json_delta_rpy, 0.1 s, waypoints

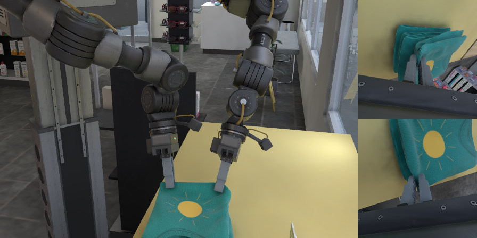R 461 73 911, 41 -13 -90, 67 -63 39, 8. L 543 162 909, 26 -51 -82, 61 -57 55, 6. Base. Camera 1194 -381 1432, -77 51 -38, 55 84 0

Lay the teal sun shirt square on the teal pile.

{"right": {"position": {"x": -5.0, "y": 3.3, "z": -14.0}, "rotation": {"roll": 0.6, "pitch": 0.5, "yaw": 0.1}, "grip": 0.08}, "left": {"position": {"x": -5.6, "y": 6.1, "z": -14.0}, "rotation": {"roll": -0.6, "pitch": -0.8, "yaw": 0.5}, "grip": 0.04}, "base": {"forward": -0.5, "left": 0.0, "turn_left": 0.0}}
